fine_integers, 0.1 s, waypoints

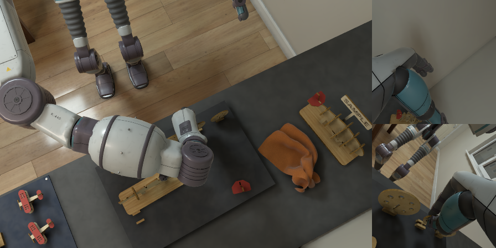R 669 223 902, -14 32 -94, -99 -5 13, 0, tips 21 45 153, 26 64 155, 9 54 87. L 567 404 1357, 90 37 -23, 38 -93 0, 119, tips 21 13 152, 30 -130 154, 6 -130 154. Camera 965 111 1984, -28 8 -96, 29 96 0
66906,22270,90233,-21301,20669,4959,0,2126,4539,15322,2572,6410,15497,874,5393,8673,56698,40392,135704,-22484,-4423,-17794,11900,2138,1349,15194,2995,-12955,15361,581,-13006,15449

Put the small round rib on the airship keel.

67782,21434,93533,-19463,22110,4750,9,2245,5604,15029,2720,5366,15115,874,5393,8273,56619,40300,135778,-22498,-4416,-17799,11900,2133,1348,15194,2996,-12955,15362,581,-13005,15449
